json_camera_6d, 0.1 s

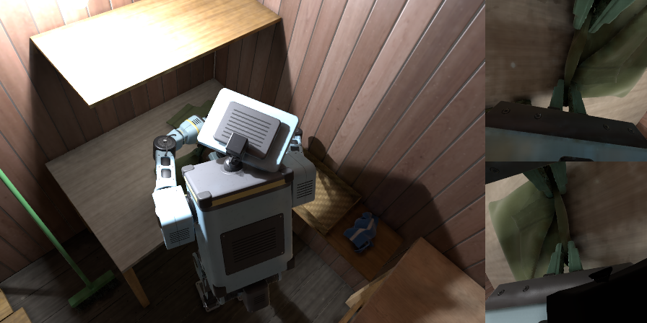R -166 28 1691, -54 50 68, 71 -17 69, 10. L -224 -43 1740, -38 72 58, -72 17 -68, 10. Base. Camera 1446, 11 -57 -81
{"right": {"position": [-0.166, 0.028, 1.691], "rotation": [-0.461, -0.847, 0.266, 0.706, -0.168, 0.688], "gripper": 0.010}, "left": {"position": [-0.224, -0.043, 1.740], "rotation": [0.584, 0.676, -0.449, -0.717, 0.170, -0.676], "gripper": 0.010}, "base": [0.000, 0.000, 0.000]}

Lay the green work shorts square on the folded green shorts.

{"right": {"position": [-0.166, 0.028, 1.691], "rotation": [-0.460, -0.847, 0.266, 0.707, -0.168, 0.687], "gripper": 0.006}, "left": {"position": [-0.224, -0.043, 1.740], "rotation": [0.584, 0.677, -0.447, -0.715, 0.169, -0.679], "gripper": 0.005}, "base": [0.000, 0.000, 0.000]}
